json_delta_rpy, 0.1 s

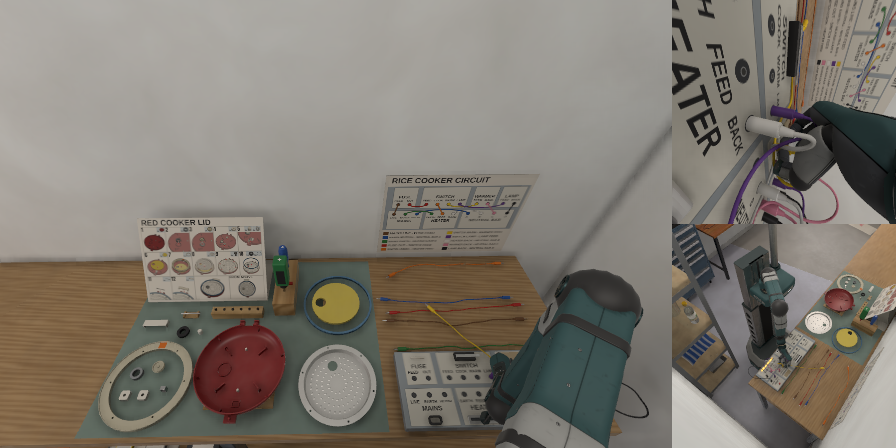R 450 -285 39, 16 -75 -64, 98 21 0, 0, tips 14 36 107, 18 56 110, 7 45 63. Base. Camera 24 181 940, 74 8 -66, 10 -99 0

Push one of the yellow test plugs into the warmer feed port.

{"arm": {"position": {"x": 0.0, "y": -0.1, "z": 2.3}}}
